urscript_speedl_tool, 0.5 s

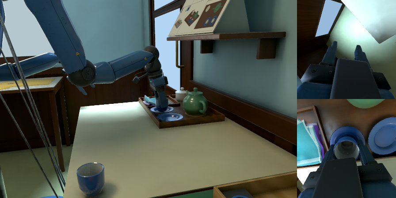R 51 276 1023, 20 98 5, 23 0 -97, 60. L -336 244 1240, 42 83 36, -63 55 -55, 50. Base. Camera 1088, -1 24 97, 100 3 0

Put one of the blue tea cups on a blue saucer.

speedl(in_tool([-0.002, 0.000, 0.006, 0.00, 0.00, 0.00]), a=5) # right
rq_move(48) # right
speedl(in_tool([0.000, 0.000, 0.000, 0.00, 0.00, 0.00]), a=5) # left
rq_move(119) # left
set_base([0.000, 0.000, 0.000])
